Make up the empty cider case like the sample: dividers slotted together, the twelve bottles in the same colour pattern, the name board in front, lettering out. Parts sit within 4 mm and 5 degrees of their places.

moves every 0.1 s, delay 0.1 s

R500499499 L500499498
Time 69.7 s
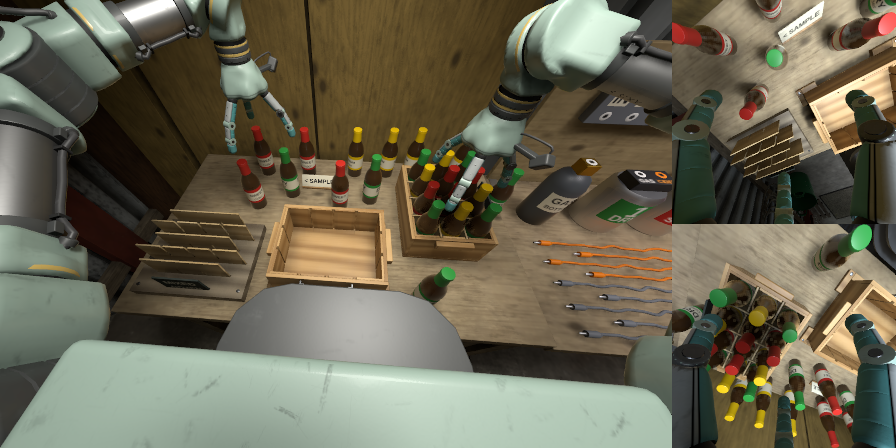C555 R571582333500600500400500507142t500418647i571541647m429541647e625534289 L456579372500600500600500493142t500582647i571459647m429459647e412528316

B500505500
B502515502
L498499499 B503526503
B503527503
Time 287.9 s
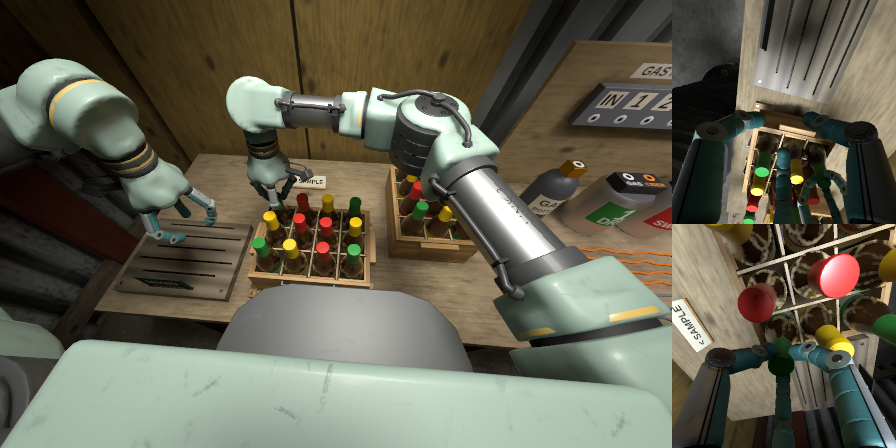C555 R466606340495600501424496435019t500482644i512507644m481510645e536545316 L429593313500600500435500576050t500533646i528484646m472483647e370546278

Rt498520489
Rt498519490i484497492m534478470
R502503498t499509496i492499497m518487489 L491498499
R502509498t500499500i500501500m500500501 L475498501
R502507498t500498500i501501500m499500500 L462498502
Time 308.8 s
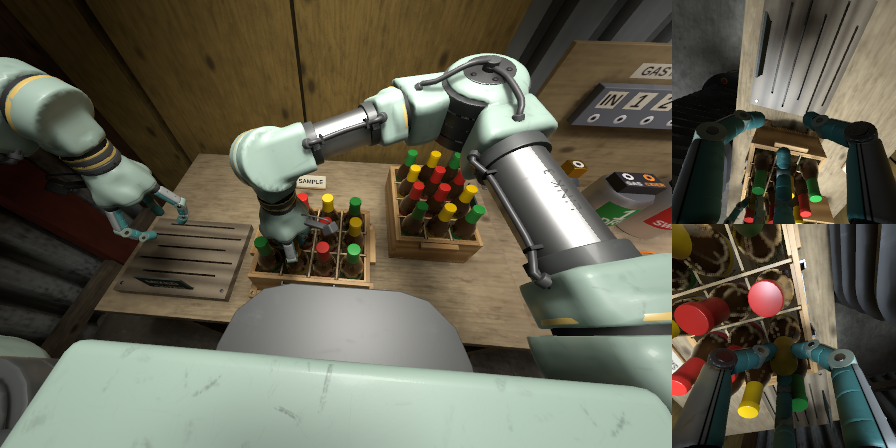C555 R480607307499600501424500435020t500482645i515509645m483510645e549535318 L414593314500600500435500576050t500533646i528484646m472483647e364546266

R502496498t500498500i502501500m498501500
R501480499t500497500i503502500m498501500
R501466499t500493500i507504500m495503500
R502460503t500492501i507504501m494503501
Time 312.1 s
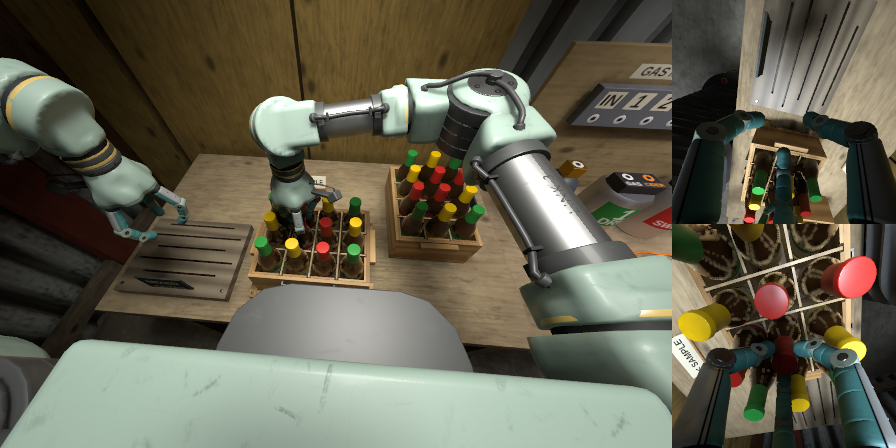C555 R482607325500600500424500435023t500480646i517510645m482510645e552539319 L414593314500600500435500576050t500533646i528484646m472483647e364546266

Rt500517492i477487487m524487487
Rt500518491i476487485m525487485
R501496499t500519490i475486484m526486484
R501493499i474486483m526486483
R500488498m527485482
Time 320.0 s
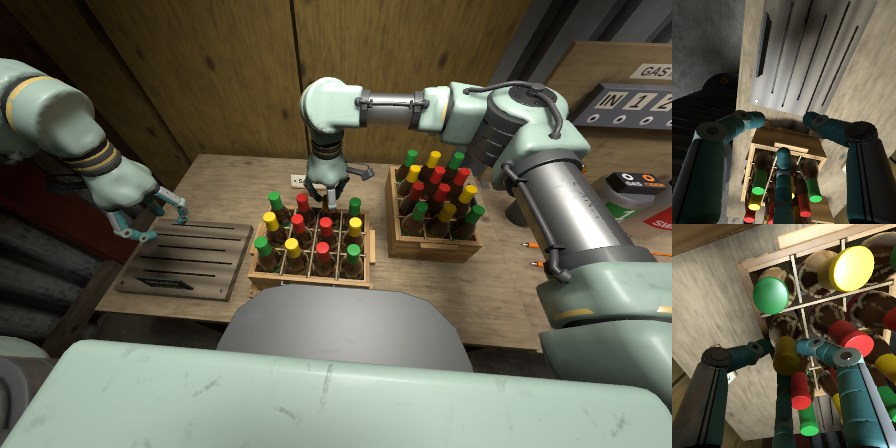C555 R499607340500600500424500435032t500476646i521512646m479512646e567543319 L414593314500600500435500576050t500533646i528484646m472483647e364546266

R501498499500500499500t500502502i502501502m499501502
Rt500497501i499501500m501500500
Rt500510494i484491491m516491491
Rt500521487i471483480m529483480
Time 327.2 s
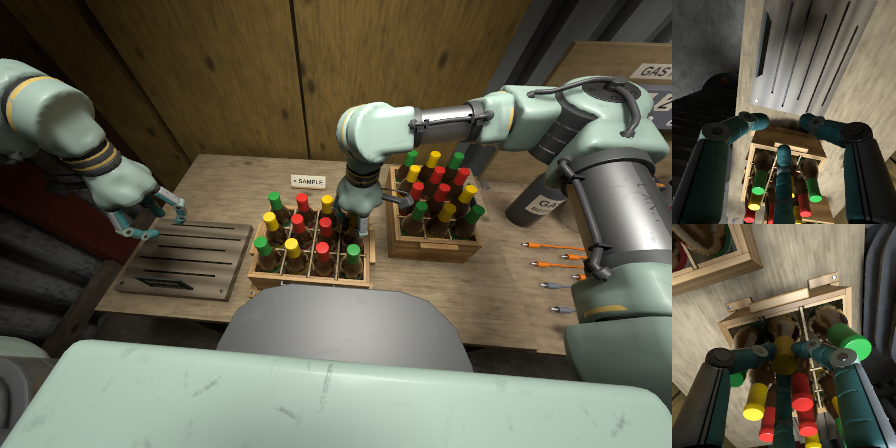C555 R515607322500600500424499435020t500483644i516509644m484508644e585540315 L414593314500600500435500576041t500529646i525486646m475486646e364546266

R500487498e498495500 L545500509
R499482496 L561501513
R499483496 L570503515
R499486496 L574505516
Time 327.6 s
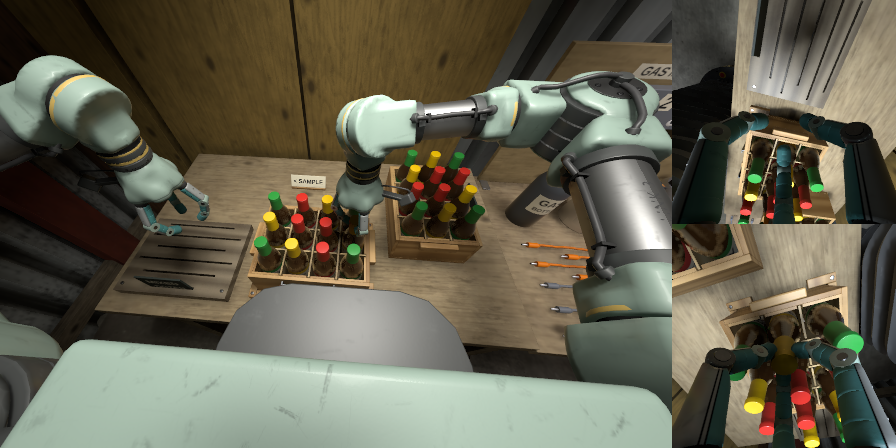C555 R515604321500600500424500435020t500483644i516509644m484508644e585539315 L427593317500600500435500576042t500529646i525486646m475486647e369546276

L575506515
L575505515
L570504514
L560502512
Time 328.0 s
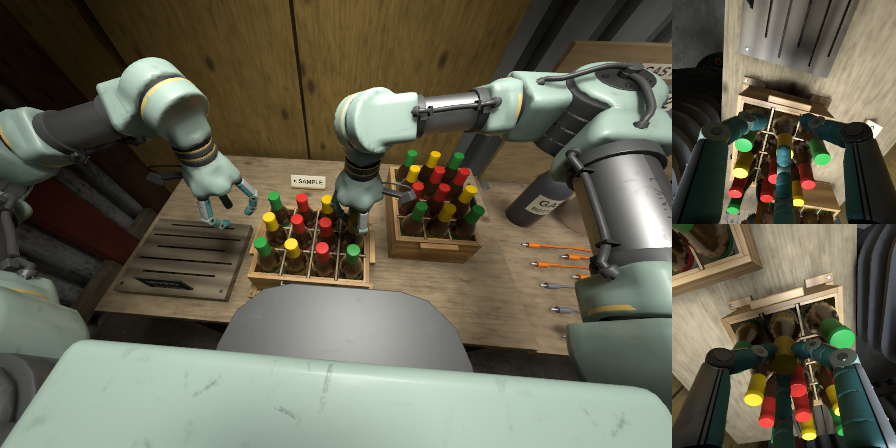C555 R515602321500600500424500435020t500483644i516509644m484508644e585536315 L451596322499600500435500576042t500529646i525486646m475486647e383548298

Rt500521488m530485478 L543501508
L525500504
hold
hold
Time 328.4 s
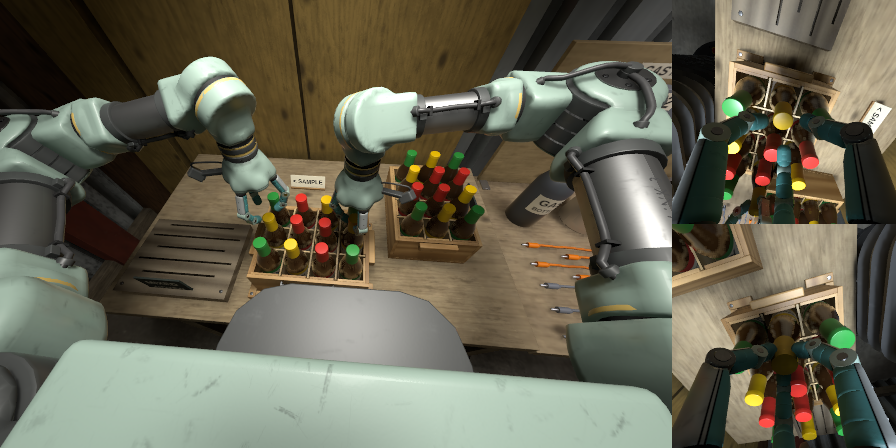C555 R514602320500600500424500435020t500483644i516509644m484509644e584536314 L464596325499600500435500576042t500529646i525486646m475486647e396550309

hold
hold
R500502499 L500510498
R500506499500500499500 L501521497
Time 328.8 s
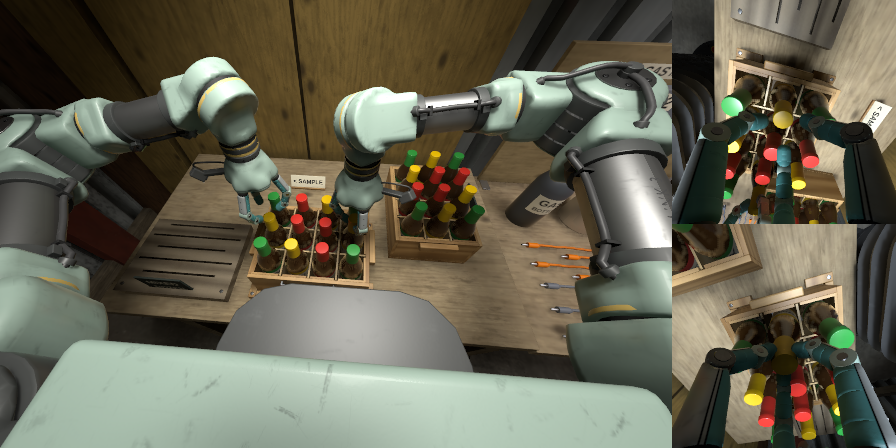C555 R514602321500600500424500435020t500483644i516509644m484509644e584536315 L464596326500600500435500576042t500529646i525486646m475486647e397550310

R499509499 L501529497500499500500
R500509499 L501528498
R500507499 L500519498
R501504498
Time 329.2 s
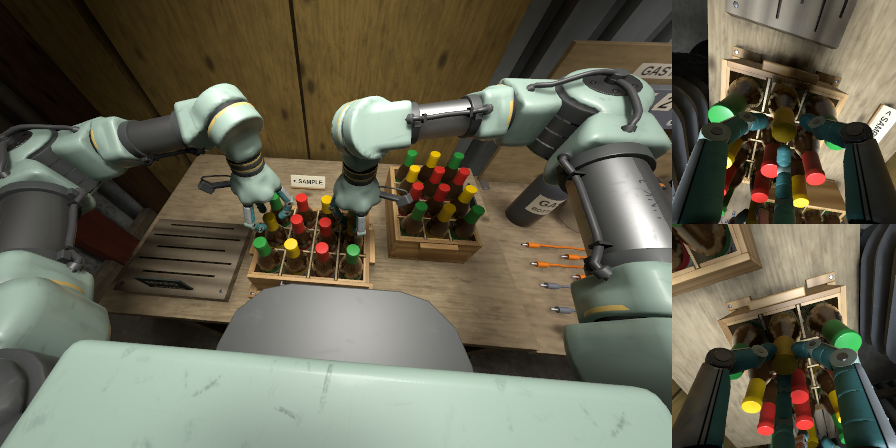C555 R514605321501600500424500435020t500483644i516509644m484509644e583538315 L464605325500600500435500576042t500529646i525486646m475486647e397555309

R501502498
R501501498
hold
hold
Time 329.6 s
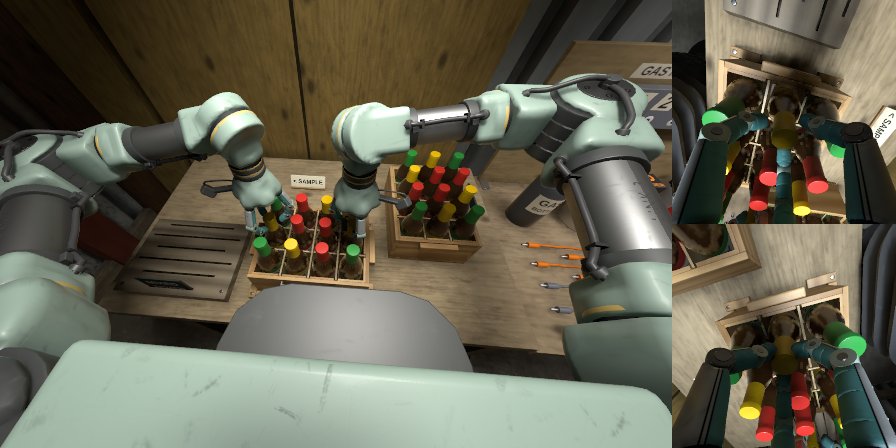C555 R514607321501600500424500435020t500483644i516509644m484509644e583539315 L464607325500600500435500576042t500529646i525486646m475486647e397556309

L501499499
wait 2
R501505499t500511495i483491491m517492491 Lt500492500i493504500m507504500
R501510499t500500499i499500500m501500500 Lt500497499i496502499m504502499
R501505499t500499500i501501500m499501500 Lt500488496i484509493m516509493
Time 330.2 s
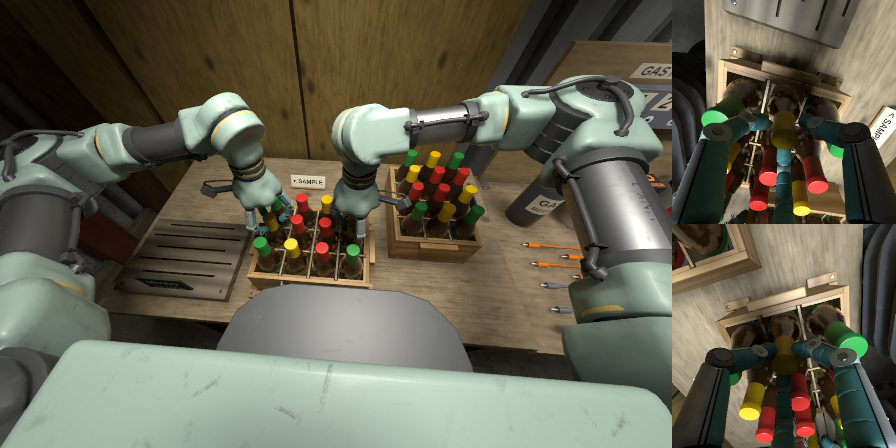C555 R514607321500600500424500435020t500482644i517509644m484509644e583540315 L464607325500600500435500576035t500525646i522487647m478487647e397556309

R501496499t500498500i502501500m498501500 Lt500496500i496502500m504502500
R500480499t500497500i502501500m497502500 Lt500498502
R502466499t500497500i502501500 Lt500496499i494504498m506504498
R509460497t500498500 Lt500485492i479512486m520512487
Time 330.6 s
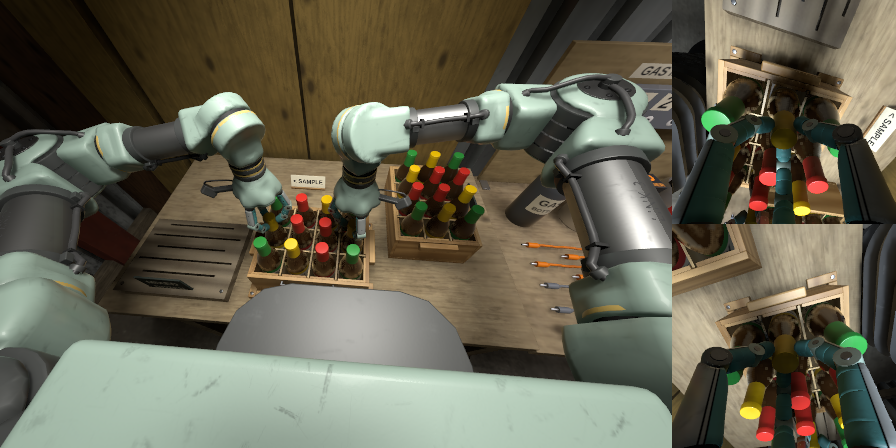C555 R514605321501600500424500435028t500478644i520511645m481510644e583539315 L464607325500600500435500576025t500521647i518489646m483490646e397556309

R521461497 Lt500483489i477514484m522513484
R540472495t500498501i502502501m497502501e538487484 Lt500481490i476514485m524513485
R557483495t500496502i503502501m496502502
R569491494t500495502i504503502m496503502 Lt500481491i476514485
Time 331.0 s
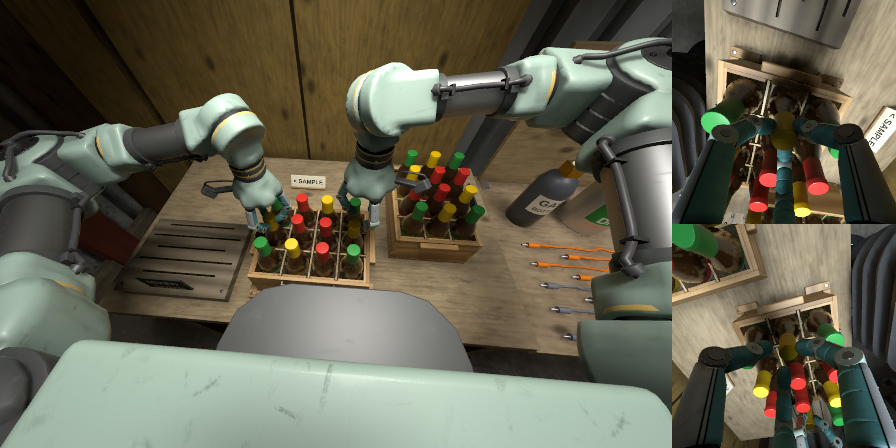C555 R521594320501600500424500435032t500477644i521512645m479512645e589530312 L464607325500600500435500576021t500519645i516491645m485492644e397557309

R574495493i503502501m497502501 Lt500480491i475515484m524513485
R575496493t500497501 L501494499t500480490i474515483m525513484
R574497492500499500500 L500489498t500479489i473516482m526514483
R574498493 L499484498t500479488i473516481m527514482
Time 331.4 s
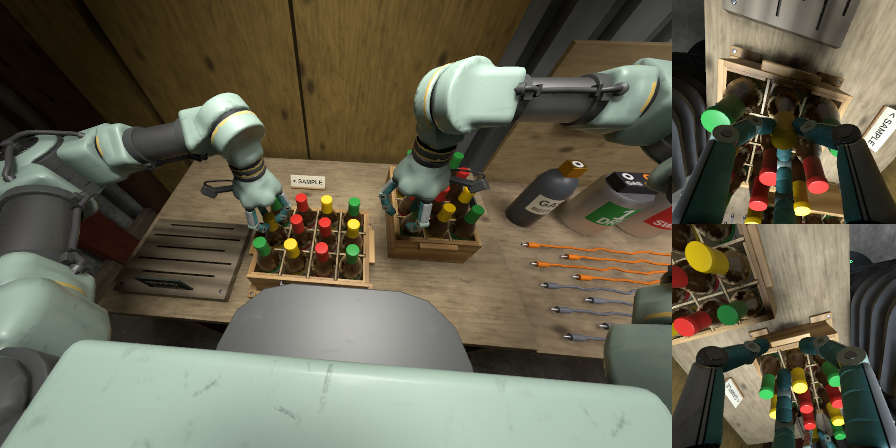C555 R544593319500600500424500435040t500472646i525514646m476514646e609531302 L464607325500600500435500576020t500519645i516491645m485492645e396557309

R572498493 L498481497t500476486i470518477m530516478
R563499493 L498483497t500474484i467519474m532517475
R550499494
R531499496
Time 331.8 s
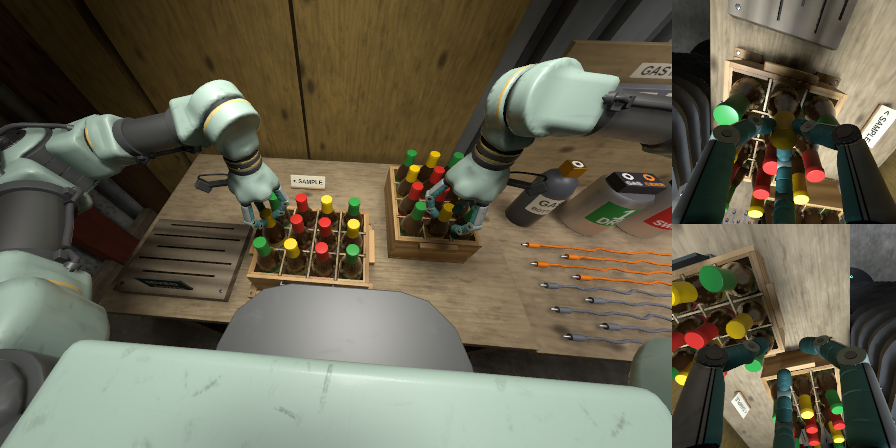C555 R566593317500600500424500435041t500471647i525514646m475514646e627535286 L463602325500600500435500576020t500519645i516491645m485492645e396554309

hold
hold
hold
R500498499
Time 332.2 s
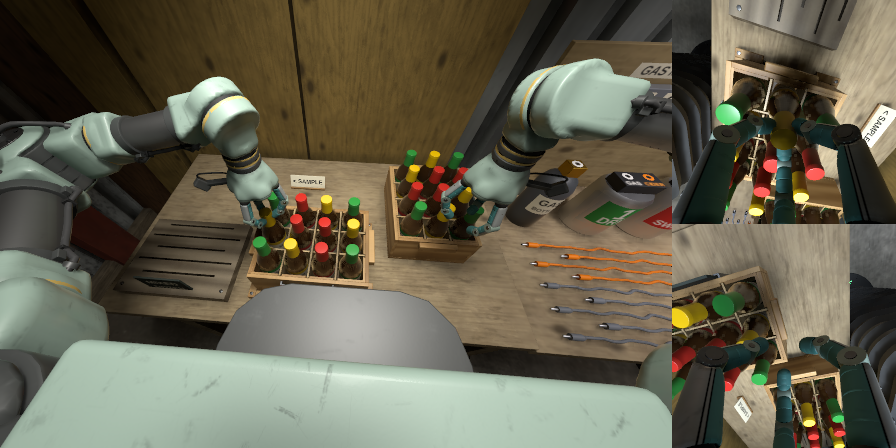C555 R572593317500600500424500434041t500471647i525514646m475514646e632536280 L463602325500600500435500576020t500518645i516491645m485492645e396553309

hold
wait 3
L499498499
hold
hold
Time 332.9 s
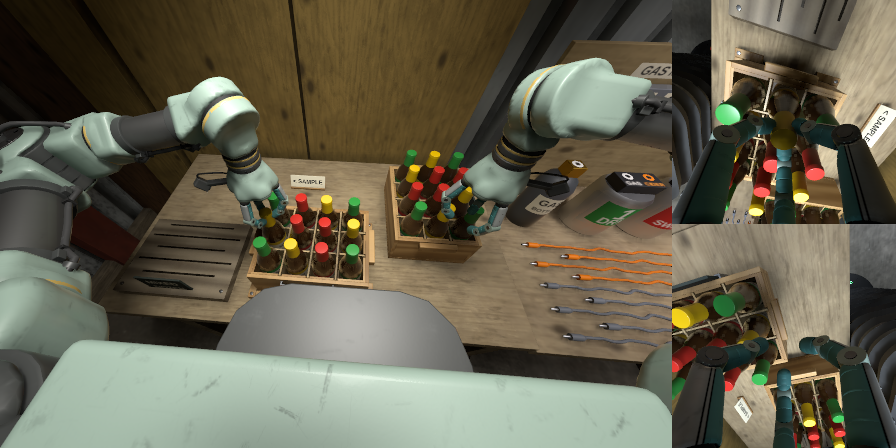C555 R572593317500600500424500435041t500471647i525514646m475514646e632536280 L463602325500600500435500576020t500518645i516491645m485492645e396553309

hold
L500497498
hold
Lt500475485i468520474m532516475
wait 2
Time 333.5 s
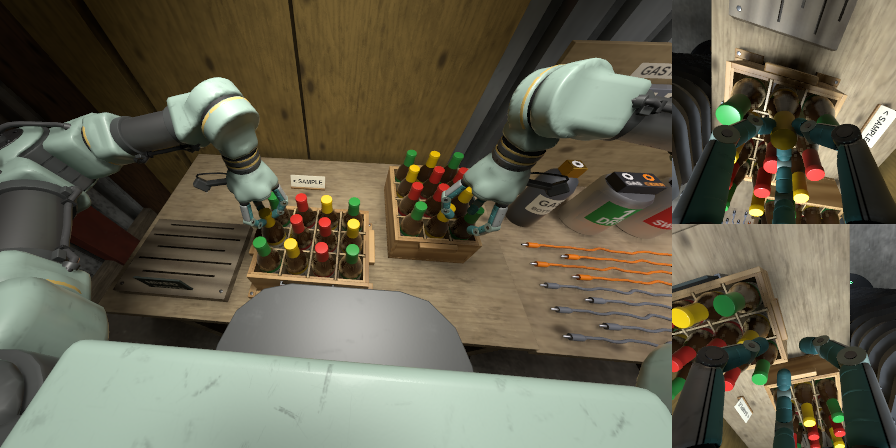C555 R572593317500600500424500435041t500471647i525514646m475514646e632536280 L463602325500600500435500576020t500518645i516491645m485492645e396553309

L500501499
L500505499
L500508499
L500508499
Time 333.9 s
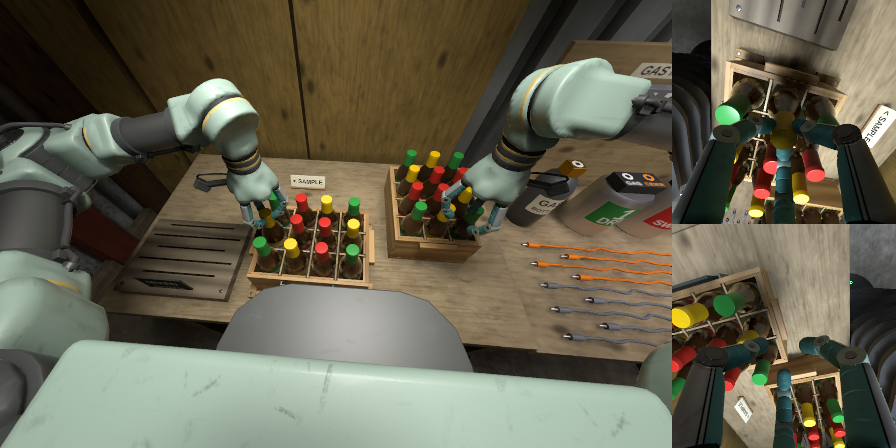C555 R572593317500600500424500435041t500471647i525514646m475514646e632536280 L463602325500600500435500576020t500519645i516491645m486492645e396554309

L500507499500500499500
L500505499
L500503499
L500501499500500500500
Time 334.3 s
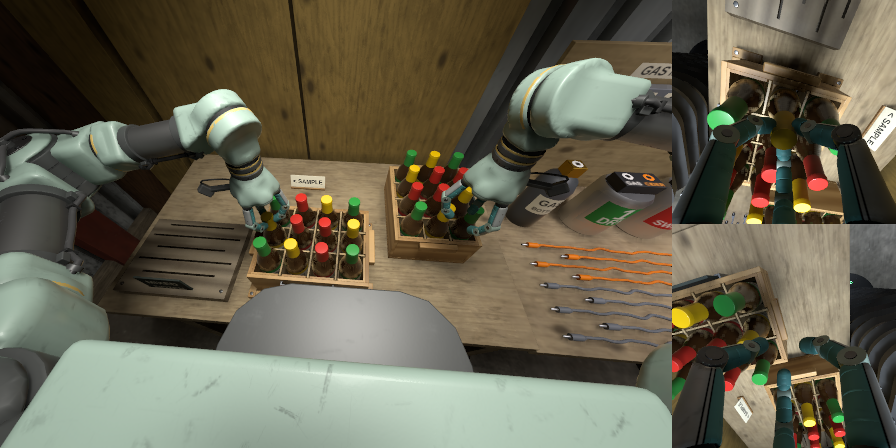C555 R572593317500600500424500435041t500471647i525514646m475514646e632536280 L463606325500600500435501576020t500519645i516491645m486492645e395556309

hold
hold
hold
hold
L500505498t500487493i482511489m518509489
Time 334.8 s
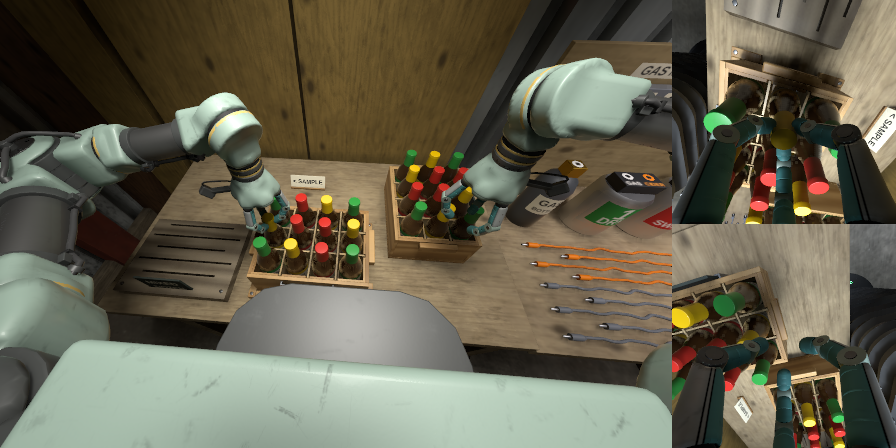C555 R572593317500600500424500435041t500471647i525514646m475514646e632536280 L463607325500600500435501576020t500519645i516491645m486492645e395557309

L500509498t500501500i499500500m501500500
L500504498t500501500i501499500m499499500
L499495498t500502500i502499500m498498500
L499480499t500503500i503498500m498498500
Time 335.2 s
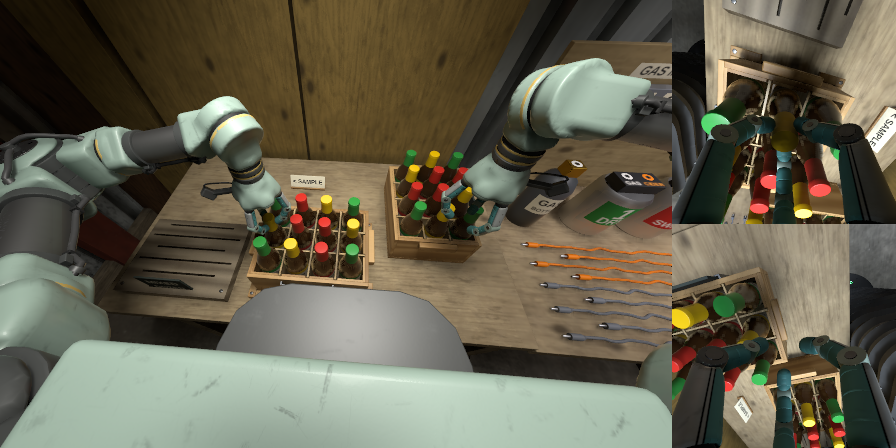C555 R572593317500600500424500435041t500471647i525514646m475514646e632536281 L463608325500600500435500576024t500521645i518490646m483491645e395557309

L497466499500501500500t500506500i506497500m494496500
L491461495500503500500t500507501i506496501m492496501
L480463489500507500500i505497501m493496501
L463476481500513500500t500502501m496498501
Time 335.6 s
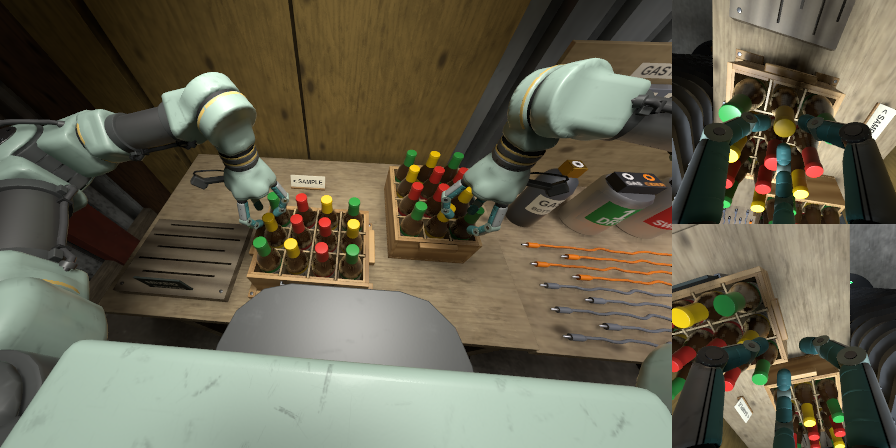C555 R572593317500600500424500435041t500471647i525514646m475514646e632536280 L462599324500600500436500577038t500528646i523487646m477487646e395552309

L448491475500519500500
L438508471500523500500
L435520470500524500500
L436527469500524500500
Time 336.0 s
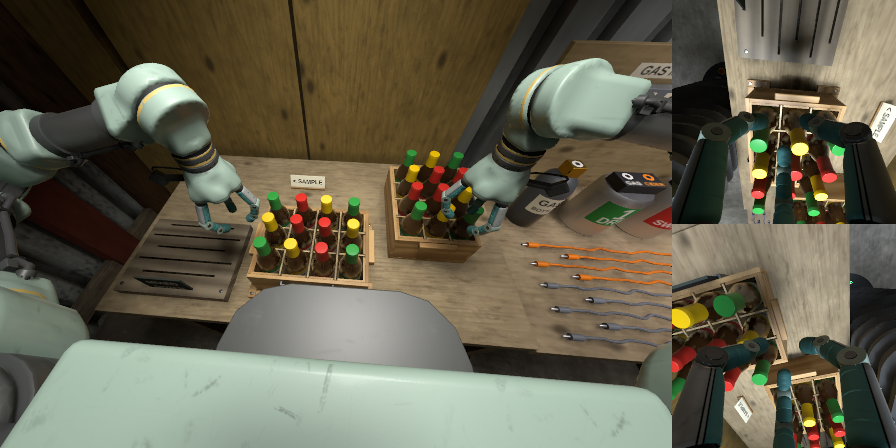C555 R572593317500600500424500435041t500471647i525514646m475514646e632536280 L447596317501600500452500588042t500529647i525486646m475485646e383548298

L437530469500523500500
L437528469500523501500
L436525469500524501500
L435522469500524501500
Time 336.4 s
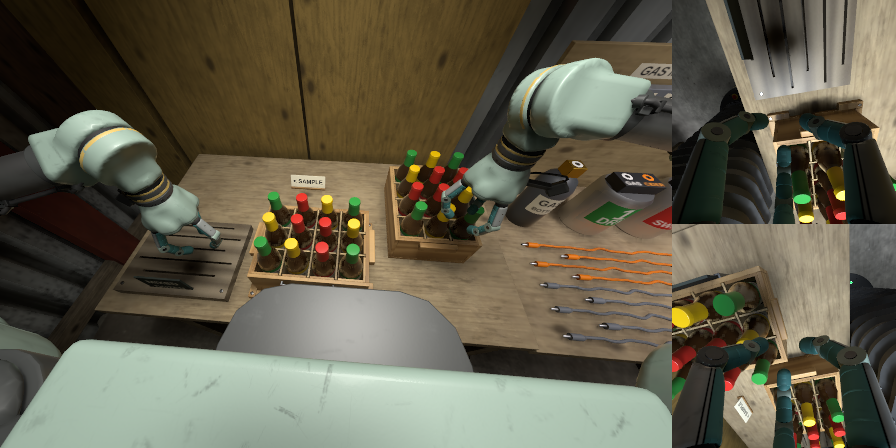C555 R572593317500600500424500435041t500471647i525514646m475514646e632536281 L427606308501600500476501597042t500529647i525486646m475485646e367550275

L436520469500524500500
L444517473501521500500
L455513477501517500500
L472508485501511501500
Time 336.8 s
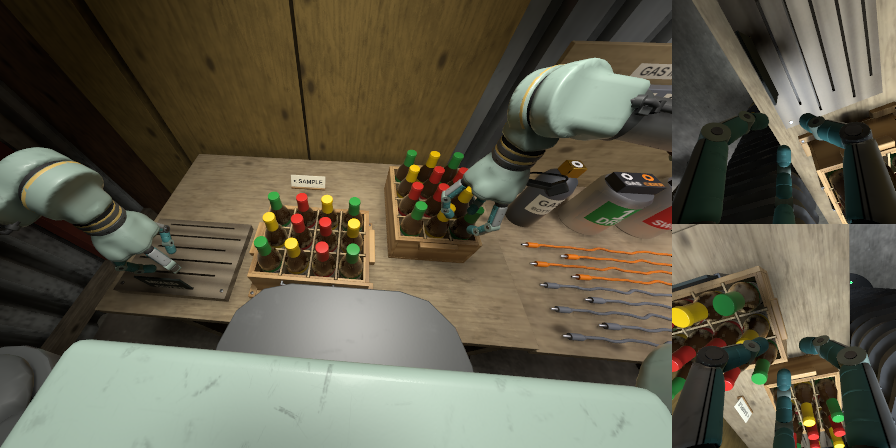C555 R572592317500600500424500435041t500471647i525514646m475514646e632536281 L407612299501600500501500600042t500529647i525486646m475485646e360548250

hold
hold
hold
hold
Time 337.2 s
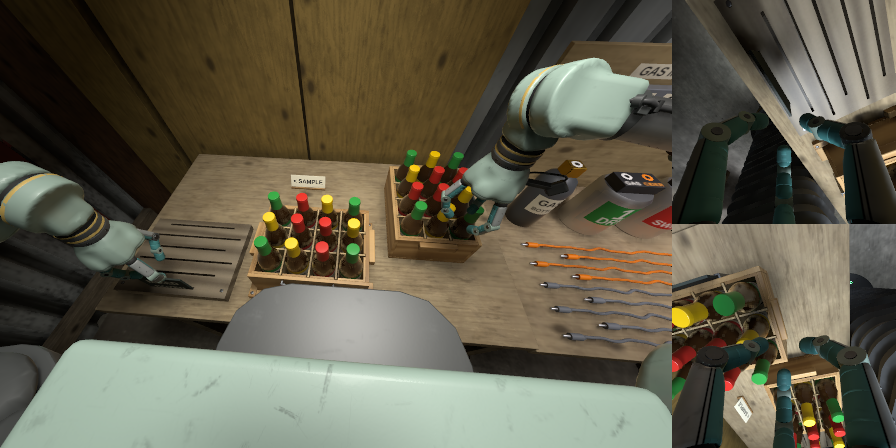C555 R572593317500600500424500435041t500471647i525514646m475514646e632536281 L402614297500600500508500600042t500529647i525486646m475485646e359547241

hold
B500504500
B500514500
B500526500
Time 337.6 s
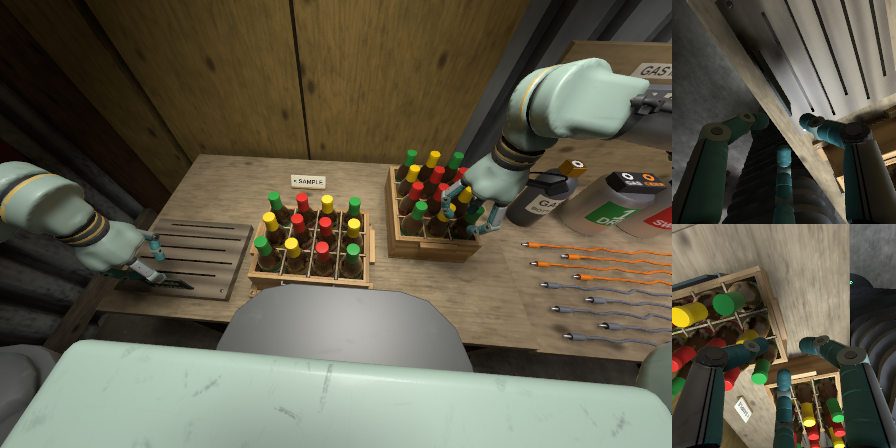C555 R572593317500600500424500435041t500471647i525514646m475514646e632536281 L401614297500600500508500600042t500529647i525486646m475485646e358547241

B500530500
B500522501
hold
hold
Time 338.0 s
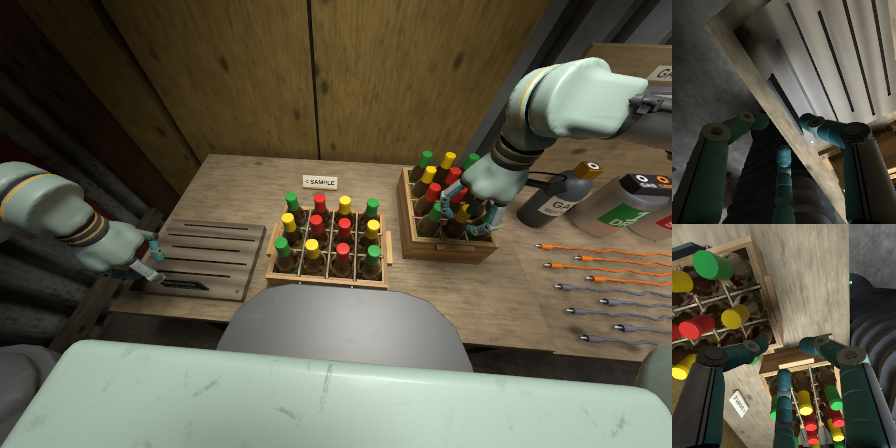C555 R572592317501600500424501434041t500471647i525514646m475514646e635536281 L403615296501600500508500600042t500529647i525486646m475485646e362547241

L511493499500500501500
hold
hold
hold
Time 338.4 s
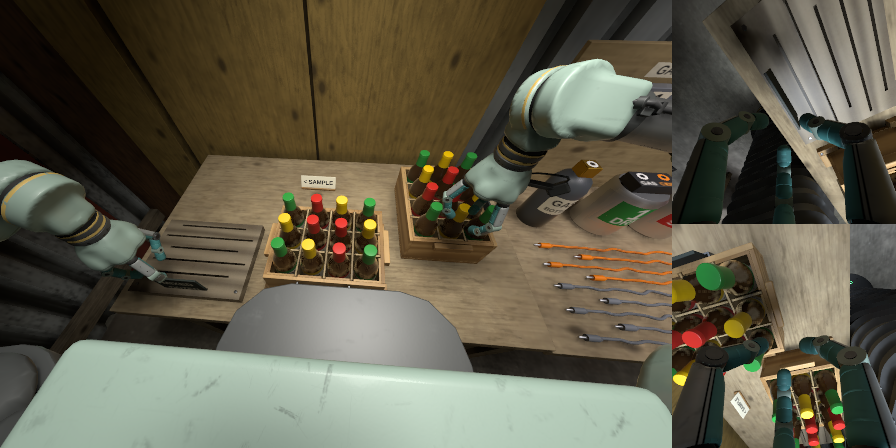C555 R572593317499600500424499435041t500471647i525514646m475514646e631536281 L401613297500600500508500600042t500529647i525486646m475485646e357547242

hold
hold
L502498498
hold
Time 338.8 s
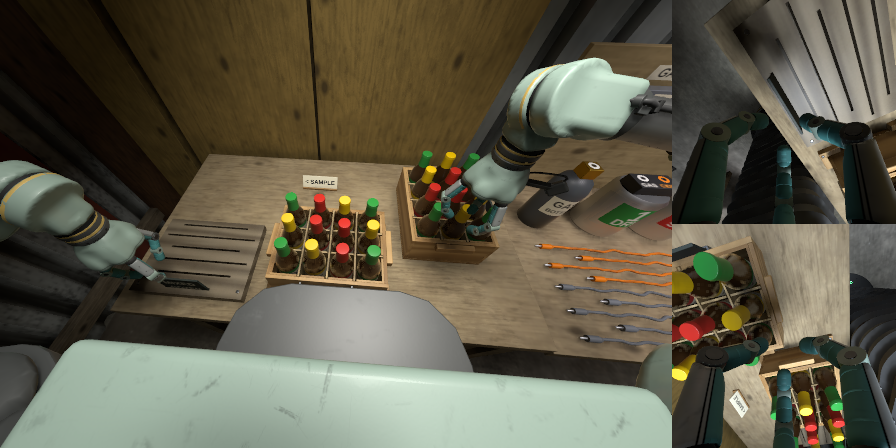C555 R572592317500600500424500435041t500471647i525514646m475514646e633536281 L402614297501600500508500600042t500529647i525486646m475485646e360547241

hold
hold
hold
L501511499t500496500i497502500m503502500
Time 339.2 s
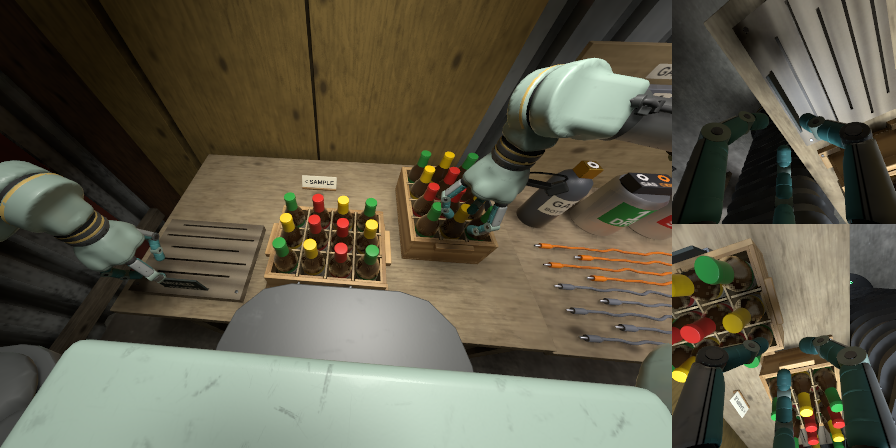C555 R572593317500600500424500435041t500471647i525514646m475514646e632536281 L402614297500600500508500600042t500529647i525486646m475485646e359547241

L502523499t500495500i492505500m509505500
L503533499t500495500i496502500
L502535499t500495500i496502500m504503500
L501533499t500495500i497502500m503502500
